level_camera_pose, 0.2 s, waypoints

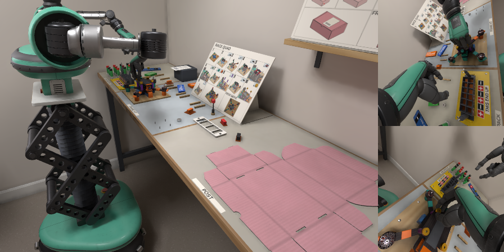R -282 402 1316, 1 100 0, -67 0 74, 7, tips 15 35 124, 23 58 125, 6 56 124, -10 41 58, -21 40 53. L -361 309 1522, 1 100 0, -92 1 39, 21, tips 15 -22 125, 16 -72 125, 6 -44 75, -10 -40 66, -21 -39 60. Base. Camera 494, 0 47 88, 100 1 0
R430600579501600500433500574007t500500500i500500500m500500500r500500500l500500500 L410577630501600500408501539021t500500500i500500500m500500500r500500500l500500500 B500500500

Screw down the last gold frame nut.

R430600579501600500464500593000t501509498i499495498m500497499r500500499l500500499 Li500501500m499500501
